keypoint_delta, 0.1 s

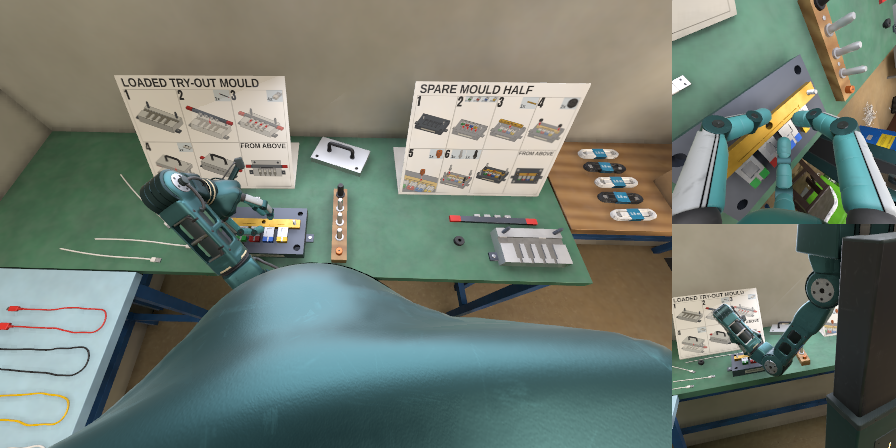R -189 591 328, 61 80 0, 38 -29 -88, 33, tips 0 -26 152, 18 10 151, -24 14 153. Base. Camera 660, 0 89 46, 100 0 0

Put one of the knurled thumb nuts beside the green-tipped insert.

R495475495483507520494512511t500498500i506504502m500500500 B500500500
